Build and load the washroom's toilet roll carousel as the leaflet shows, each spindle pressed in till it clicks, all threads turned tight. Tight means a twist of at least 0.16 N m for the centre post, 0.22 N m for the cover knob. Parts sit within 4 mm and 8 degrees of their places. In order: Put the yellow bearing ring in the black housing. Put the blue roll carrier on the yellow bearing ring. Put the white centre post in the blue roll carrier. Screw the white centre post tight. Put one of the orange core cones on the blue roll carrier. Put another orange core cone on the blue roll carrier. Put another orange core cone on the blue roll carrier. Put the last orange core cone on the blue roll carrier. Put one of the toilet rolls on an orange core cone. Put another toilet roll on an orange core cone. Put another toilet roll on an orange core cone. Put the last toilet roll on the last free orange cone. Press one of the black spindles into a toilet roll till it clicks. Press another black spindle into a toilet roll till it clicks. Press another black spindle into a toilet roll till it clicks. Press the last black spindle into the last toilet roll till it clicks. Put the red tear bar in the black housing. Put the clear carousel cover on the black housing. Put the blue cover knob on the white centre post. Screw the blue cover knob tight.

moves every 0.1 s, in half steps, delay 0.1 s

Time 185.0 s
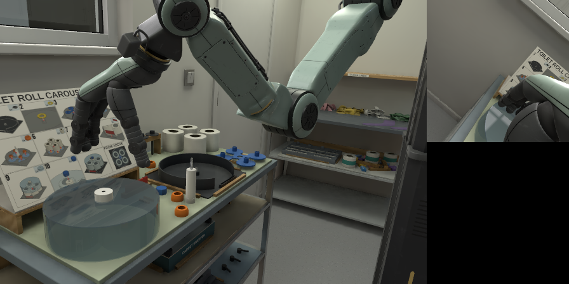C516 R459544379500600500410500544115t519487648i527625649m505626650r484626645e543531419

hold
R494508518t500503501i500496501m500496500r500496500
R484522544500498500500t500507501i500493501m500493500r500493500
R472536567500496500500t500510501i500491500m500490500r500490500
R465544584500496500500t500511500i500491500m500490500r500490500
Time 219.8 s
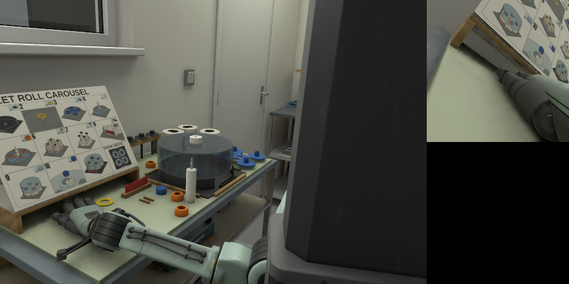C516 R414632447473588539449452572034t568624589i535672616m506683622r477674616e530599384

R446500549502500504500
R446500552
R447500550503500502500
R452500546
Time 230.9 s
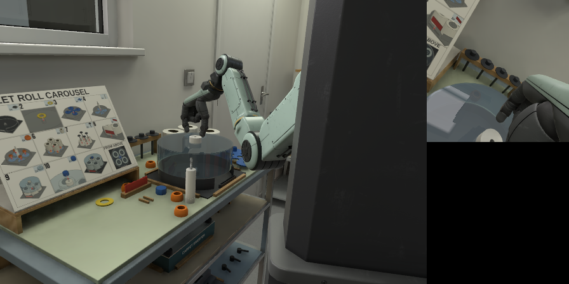C516 R489571534499600499425500566036t520518649i520593650m508552590r486548580e537560450

hold
hold
hold
R501518498
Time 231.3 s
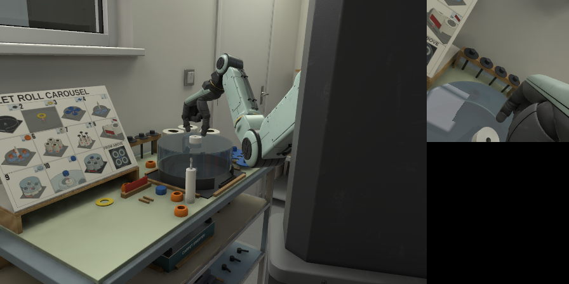C516 R489571534500600499425500566036t520518649i520593650m508552590r486548580e537560449

R501532498
R501534498
R500524500
R501514498
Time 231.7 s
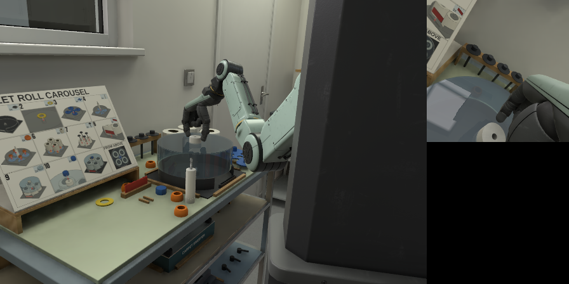C516 R489576534500600499425500566036t520518649i520593650m508552590r486548580e538563447

hold
R500502500
hold
Rt500501500i500498500
Rt500505500i500495500
hold
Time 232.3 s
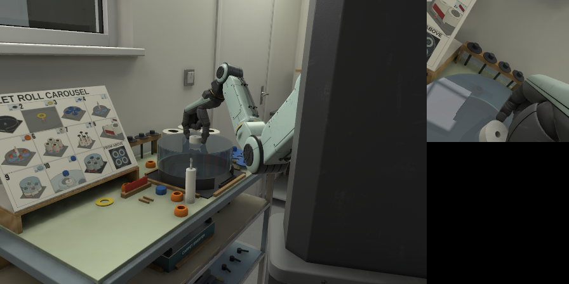C516 R489578534499600500425500566035t520519649i520593650m508552590r486548580e538563447

Rt500504500i500495500
Rt500504500i500495500
Rt500504500i500495500
Rt500504500i500495500
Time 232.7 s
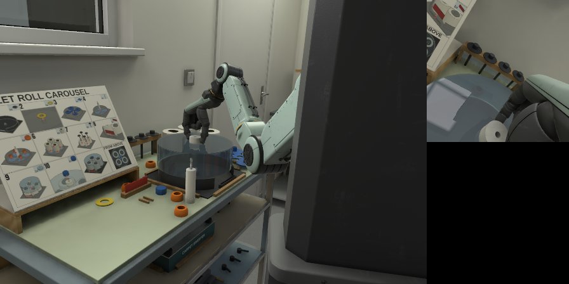C516 R489578534499600500425500566028t520524649i519589650m508552590r486548580e538563447

Rt499504500i500494500
Rt500504500
Rt500501500i500498500
Rt501514497i502485497m500500498r500500498
Rt502527492i504472491m500499496r500500496
R500498500t504537487i507462486
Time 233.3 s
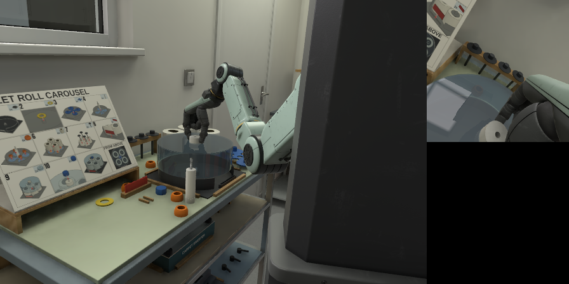C516 R489578534499600500425500566022t520528649i520585650m508552589r486548578e538563447

R499478497m500500496r500500496
R492452493502500501500t502537487i505463486m500500496r500500497
R475428479505500503500t504536487i499462485m500500496r500500497
R460418461509500505500t511535488m500500496r500501497
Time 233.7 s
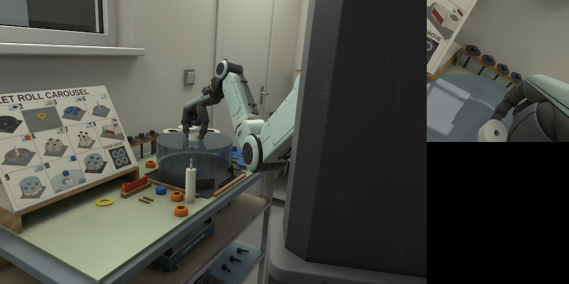C516 R488571533499600501425499566019t514530648i524584650m508552584r487548574e536562448

R448420446512500507500
R441430438514498508500t513535488i488464485m500500496r500501497
R441436435513500510500t520534488i484466484r500501497
R443440432513500510500t523534488m500501497
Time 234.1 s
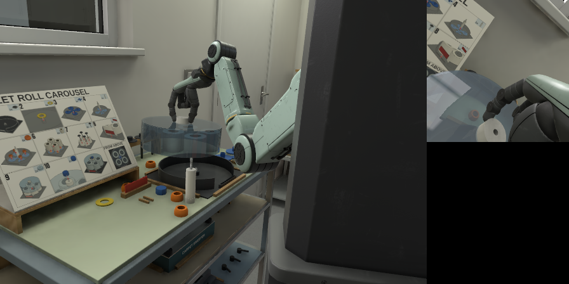C516 R475555521493599511425488565016t509532647i530582651m508552579r486549570e529563443

R442450424510500511500t519538486i502465486r500501498
R442460417505498507500t505539486i503466487m500502498r500502499
R445476412501498505500
R447490409498500503500t495538487i506467488
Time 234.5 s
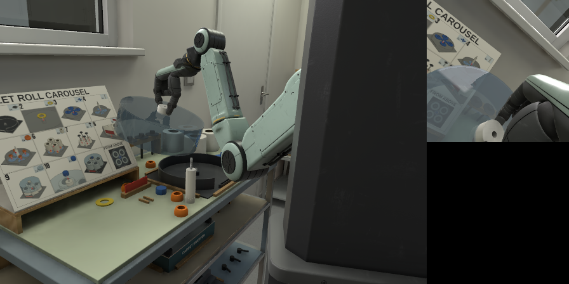C516 R462545504487598517426478564020t533529649i520582650m508553576r486551568e521566435

R454506408496500502500
R461518405495498504500
R466530404t496538487i506466487
R472536405496500502500
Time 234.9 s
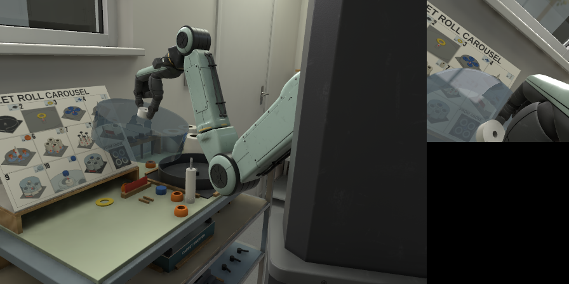C516 R452547483484597515427478564021t528529649i521583650m508554576r486552568e516573423

R478542404496500502500
R484544405496498502500
R487546407494498499500
R492548407491498495500
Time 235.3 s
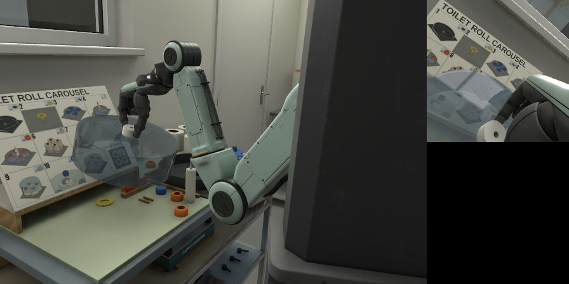C516 R447557461482598513427478565021t524529649i521583650m508554576r486552568e519581407

R496550407489500491500
R498550408488500488500
R502548409487498486500i505464486
R506548411489498484500
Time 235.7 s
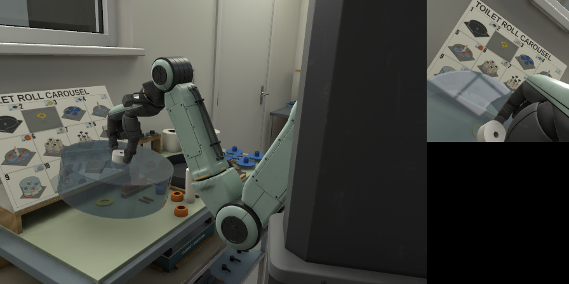C516 R446569440490599506426488566021t524529649i521583650m508554576r486552568e522586395

R507556425492500486500
R506562443494500490500t500538487
R505556468496500495500
R503544488497500498500
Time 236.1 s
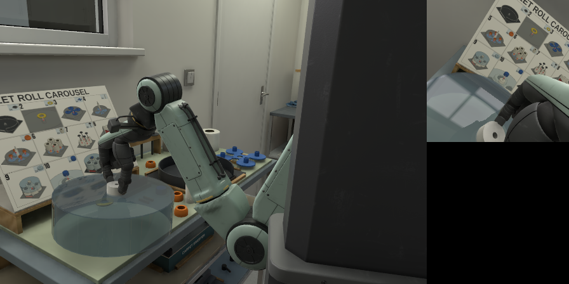C516 R448582425499600500425499566021t524529649i520583650m508554576r486552568e529590387

R501524498
R500506500
hold
hold
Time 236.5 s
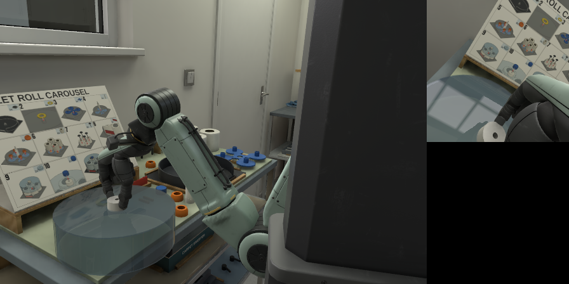C516 R448587424499600499425500566021t523528649i520583650m508554576r486552568e531590387

hold
hold
R499502502503500499500
R501506503506500501500t500538486
hold
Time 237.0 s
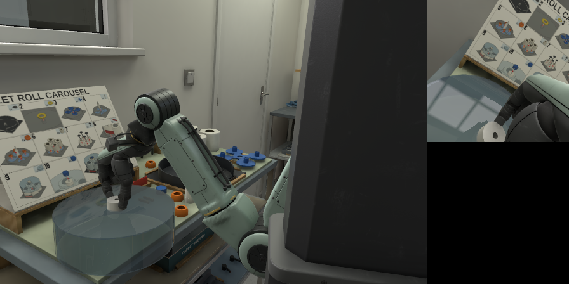C516 R448588424499600502425498566021t522528649i520583650m508554576r486552568e532591386

hold
hold
R500500500t501529491i504472491
Rt501510498i501490498
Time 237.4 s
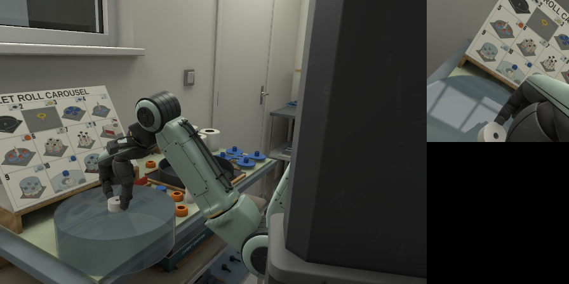C516 R448588425499600502425498566021t520528649i520583650m508554576r486552568e533591386

Rt501500500i500501500
Rt501499500
hold
R500500500t501500500i500500499
Rt501498500i500502500
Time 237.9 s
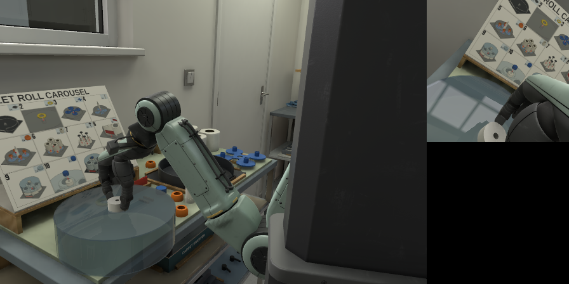C516 R448588424499600502425498566025t521526649i520586650m508554576r486552568e533591386

Rt500494500i500506500m500499504r500499503
Rt499492500i500508500m500499507r500499506
Rt499495500i500505500m500500507r500499506
Rt499499500i500501500m500500507r500499506
Rm500500506r500498505
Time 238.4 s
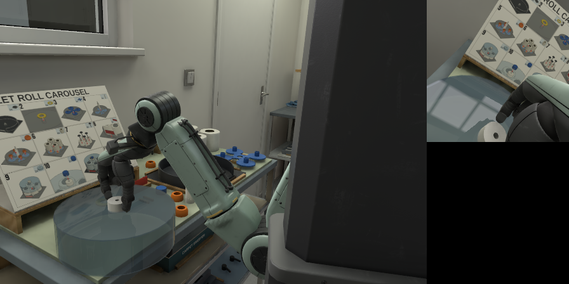C516 R448588424499600502425498566035t520519649i520593650m508553583r486551574e533591386

R500498500i500499500m500499505r500498505
R500486500t500501500
R500474500m500500502
R500472500
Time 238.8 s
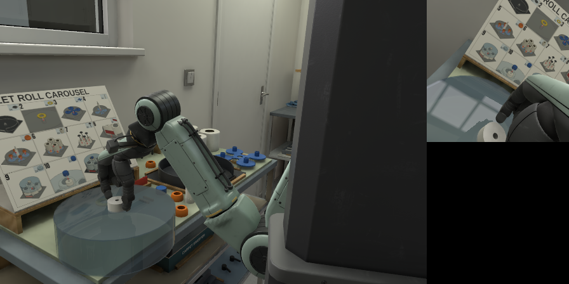C516 R448586424499600502425498566033t520520649i520592650m508552589r487548579e531590387

R500474500
R500484500
hold
hold
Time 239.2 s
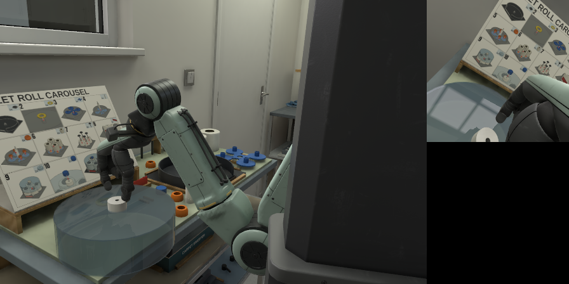C516 R448581424499600502425498566033t520520649i520592650m508553590r487548580e528589388

hold
Rt500499500i500501500
Rt499492501i499509501
Rt499481501i499521501
Rt500472500i500528499
Rt501475497i501522497
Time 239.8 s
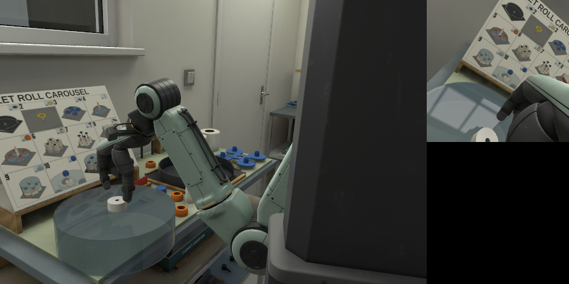C516 R448582424499600502425498566054t519507650i519608651m508553590r487548580e528589388

hold
hold
Ri500504499
hold
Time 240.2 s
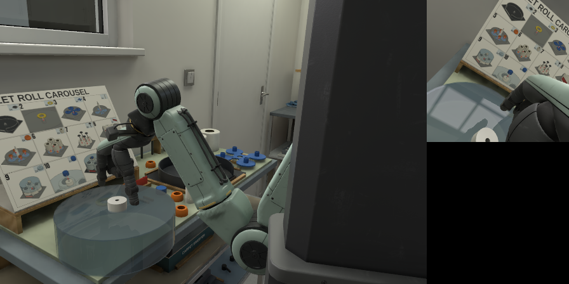C516 R448582424499600502425498566080t520488647i520621650m508553590r487548580e528589388

hold
hold
R499500502500502500500t500502501i500496501
R494496515500510500500t500510502i500492502
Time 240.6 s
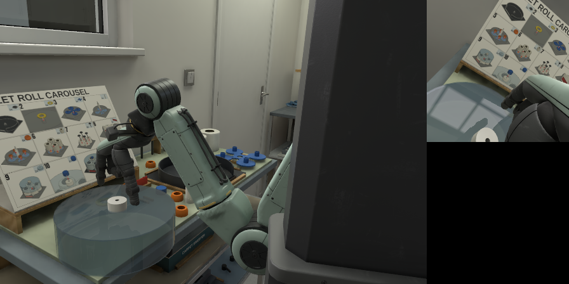C516 R448582425499600502425498566083t520487647i520625648m508553590r487548580e528589388

R488492528499520502500t500513501i500489501
R482490538498528503500t500514501i500489501
R478488545497532505500t500511500i500490500
R478490545497534505500t500510500i500490500
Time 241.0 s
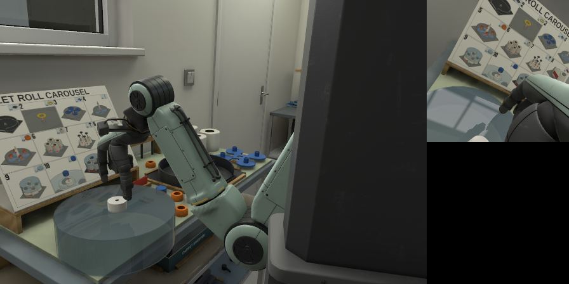C516 R446580430498600501435497576064t520500649i520613650m508553590r487548580e524588389

R478490545498534503500t500509497i500490496
R477494547500534504500t500510490i500490490
R477498547500534504500t501511484i501490486
R478502545500534504500t501508486i500496492
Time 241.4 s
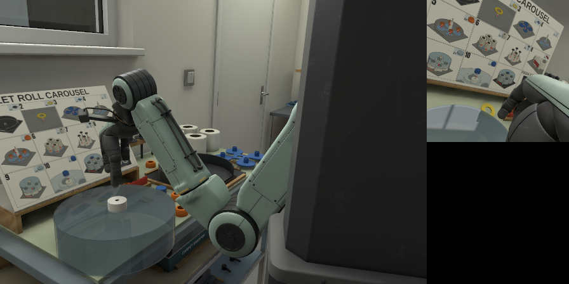C516 R440578442494600500460498592040t520515643i520596643m508553590r487548580e515583394

R480502546500534504500t501504491i501496492
R480504546500534504500t500501497i501498495
R478506545501534505500
R476510544501534505500
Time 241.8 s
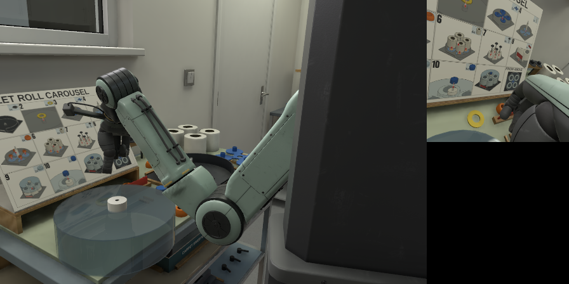C516 R435579451491600500483498598032t521521631i521591633m508553590r487548580e510579397

R476516544501534505500
R478524545501534505500
R478536545501534505500
R479552543503532506500
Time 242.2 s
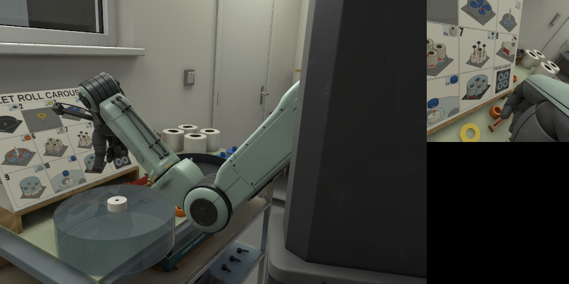C516 R429584463488599504513498599032t521521631i521591632m508553590r487548580e503574401

R480564542503530506500
R485576533501524505500
R491580520501516503500
R495570509502508501500
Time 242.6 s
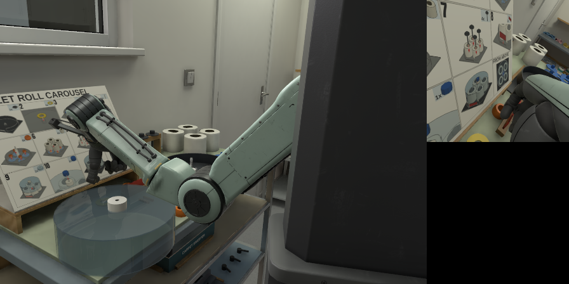C516 R425599471486599508534498594032t521521631i521591632m508553590r487548580e501572403

R498552503
R500528500501500503500
hold
hold
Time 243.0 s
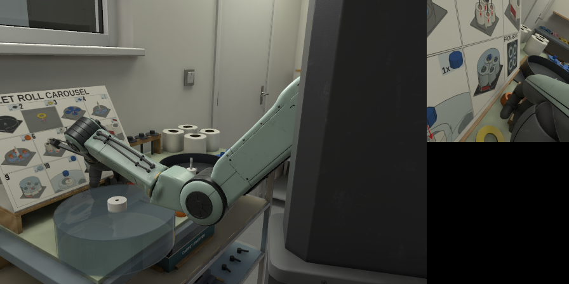C516 R425609472485598509536497593032t521521631i521591632m508553590r487548580e503573402

hold
R500518500
R499532502
R500532500
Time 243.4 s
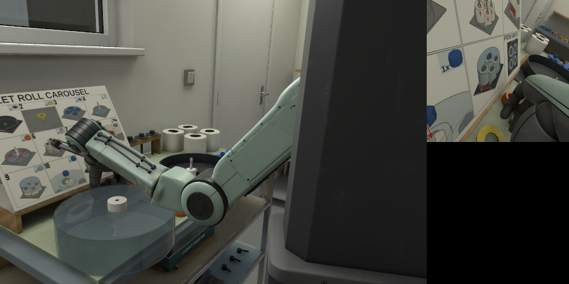C516 R425611472485598509536497593032t521521631i521591632m508553590r487548580e503574402

R500524500
R500514500
hold
hold
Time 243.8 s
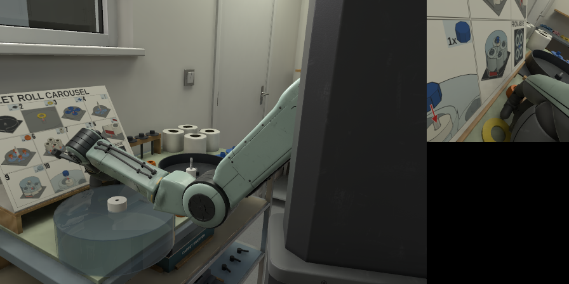C516 R425615472485598509536498593031t521522631i521591632m508553590r487548580e504574402

R500502500t501503498i501497498
Rt501505498i501495498
hold
Ri500496500
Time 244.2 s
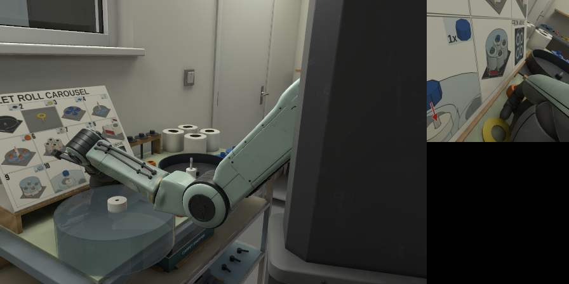C516 R425616472485598508536498593026t522525629i522587630m508553590r487548580e504574402

Rt500497501i500499500
Rt500500501i501497499m500500499r500500499
Rt500503500i501495498m500499496r500500496
Rt501507498i501492498
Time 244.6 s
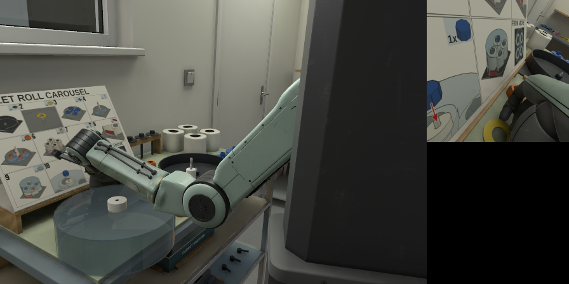C516 R425616472485598509536497593026t522524630i523585630m508552588r487548578e504574402

Rm500500496r500500496
Rt501508497m500500496r500500497
R500488500t500508497m500500496r500500497
R502464501m500500496r500501497
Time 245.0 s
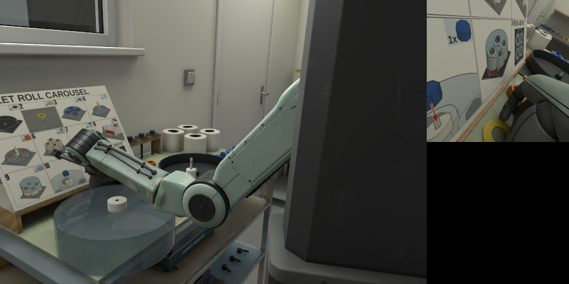C516 R425615472485598509536497593025t523525630i522586631m508552583r487548573e504574402

R504438505m500500496r500501497
R512418512500496500500
R529422526500490500500t499507498m500500497r500501497
R550442545498484499500
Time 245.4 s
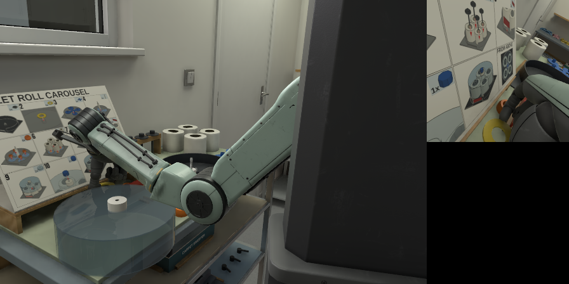C516 R428599475484598508532497595025t523525630i522586631m508552579r487550570e504573404

R567466560499478497500m500501498r500501498
R575482569500476500500
R578492573500474500500m500502498r500501499
R577498570500474500500
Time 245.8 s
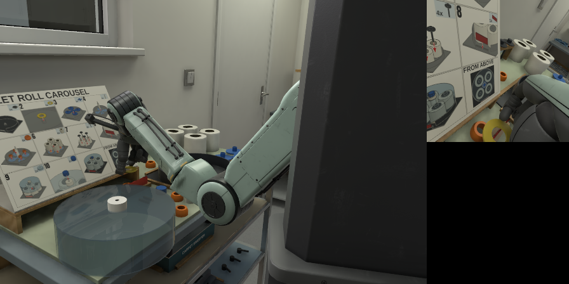C516 R444593490484599505514498599026t522525630i522586631m508553576r486551568e514578410

R577500570500474500500
R577498570502474501500
R579498572502474501500
R579500572500474500500
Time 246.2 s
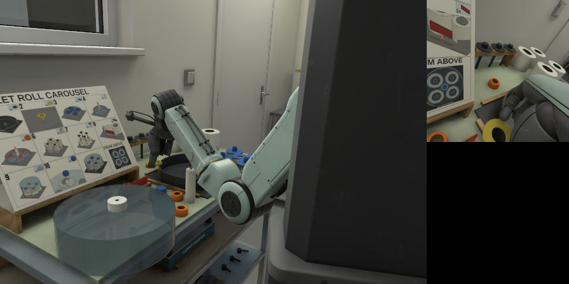C516 R459593503483598502496498600026t522525630i522586631m508554575r486551568e523580415

R576504572500474500500
R576508572500476500500
R577510570502476501500
R575514569502474501500
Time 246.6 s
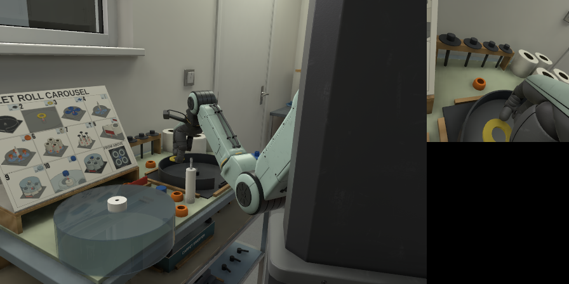C516 R476594519483599498476498597026t522525630i522586631m508554575r486551568e533579424

R568526563500478500500
R554542550500482500500
R535552532502488501500
R515548514
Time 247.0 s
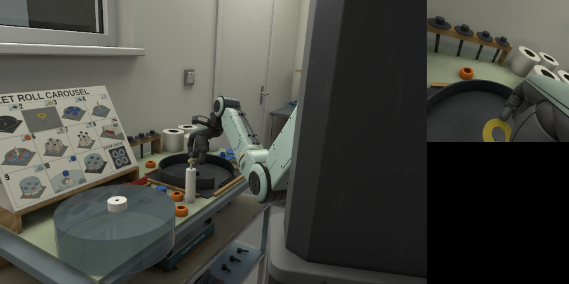C516 R490603533483598495460498591026t522525630i522586631m508554575r486551568e542576432

R503536499
hold
hold
R500500500
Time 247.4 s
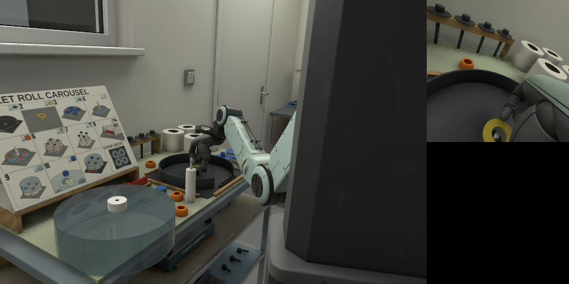C516 R491608533483598495460497592026t522525630i522586631m508554575r486551568e542577431

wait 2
R498502499
R497506498
R498510499
R500510500
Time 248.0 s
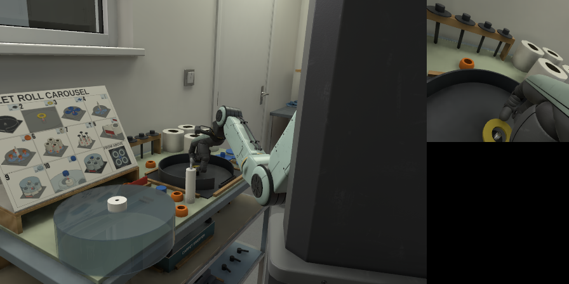C516 R490609533483598495460497592026t522525630i522586631m508554575r486551568e542577431

R500510500i502491497
R500510500
R500510500
R500510500
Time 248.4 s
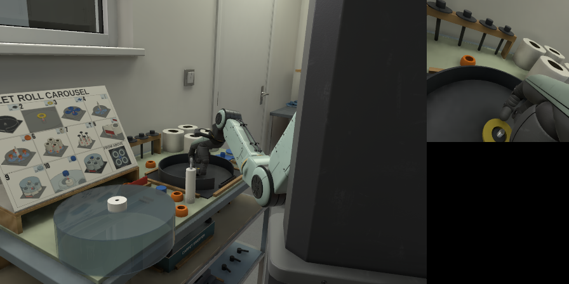C516 R490611533483598495460497592026t522525630i523586631m508554575r486551568e542578430

R501512498
R501512498
R500510500
R500506500
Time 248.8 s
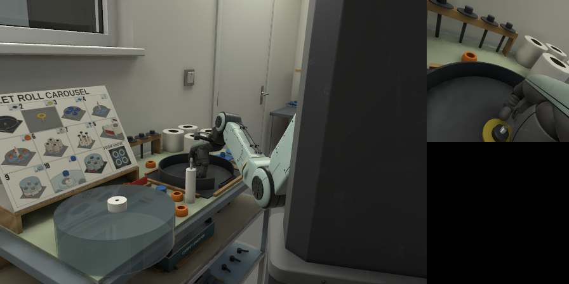C516 R490614532483598495460497592026t522525630i523586631m508554575r486551568e543578430

hold
hold
Rt500504499i500494498
Rt500501500i500499500
Rt500499500i500501500
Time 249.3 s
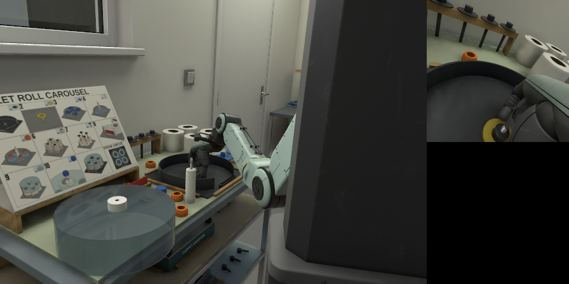C516 R490614532483598496460497592026t522525630i523586631m508554575r486551568e543578429

hold
Rt500498500i500501500
Ri500502500
Rt498494503i500504500
Rt497494504
